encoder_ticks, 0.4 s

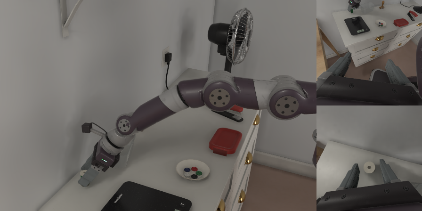R joints 31 90 -13 48 23 19 148, 672 -517 36, 57 -19 -80, -32 -95 0, 56. L joints 3 6 24 136 88 50 16, 326 31 227, 17 -76 -63, -98 -19 -3, 94. Torso joints 722. Camera 818 390 733, -34 -82 -45, -93 36 4
2396,3072,1903,2599,2310,2269,3737,56,2082,2118,2321,3593,3048,2615,2227,94,722

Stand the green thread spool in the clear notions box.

2396,3074,1902,2595,2308,2271,3739,22,2082,2119,2321,3592,3048,2615,2227,94,722
